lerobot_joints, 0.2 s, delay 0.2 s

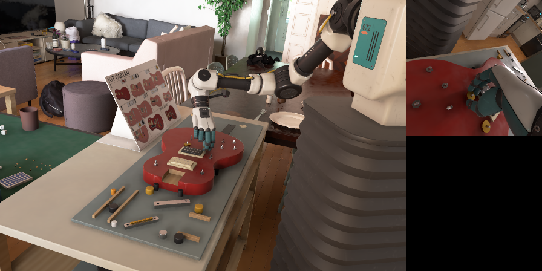R joints 5 41 87 77 -97 -93, 342 -378 69, -1 -1 -100, -9 100 -1, 14, tips 14 32 124, 24 62 125, 7 61 125, -9 40 61, -21 40 55. Torso joints 444. Base. Camera 611 739 604, -20 -90 -40, -98 18 9
{"j1.pos": 5.5, "j2.pos": 40.5, "j3.pos": 87.0, "j4.pos": 76.8, "j5.pos": -97.0, "j6.pos": -93.3, "grip.pos": 15, "thumb_x.pos": 14.3, "thumb_y.pos": 31.9, "thumb_z.pos": 124.2, "index_x.pos": 24.0, "index_y.pos": 61.8, "index_z.pos": 125.4, "middle_x.pos": 6.7, "middle_y.pos": 60.8, "middle_z.pos": 125.3, "ring_x.pos": -9.5, "ring_y.pos": 40.1, "ring_z.pos": 61.2, "little_x.pos": -20.6, "little_y.pos": 39.9, "little_z.pos": 55.4, "t1.pos": 444.1, "forward.pos": 0.0, "left.pos": 0.0, "turn_left.pos": 0.0}

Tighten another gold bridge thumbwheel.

{"j1.pos": -17.3, "j2.pos": 52.4, "j3.pos": 104.6, "j4.pos": 75.4, "j5.pos": -53.9, "j6.pos": -46.6, "grip.pos": 0, "thumb_x.pos": 17.4, "thumb_y.pos": 49.6, "thumb_z.pos": 118.7, "index_x.pos": 22.0, "index_y.pos": 53.2, "index_z.pos": 122.4, "middle_x.pos": 5.6, "middle_y.pos": 53.5, "middle_z.pos": 121.8, "ring_x.pos": -9.5, "ring_y.pos": 40.1, "ring_z.pos": 58.3, "little_x.pos": -20.8, "little_y.pos": 40.5, "little_z.pos": 52.1, "t1.pos": 444.1, "forward.pos": 0.0, "left.pos": 0.0, "turn_left.pos": 0.0}
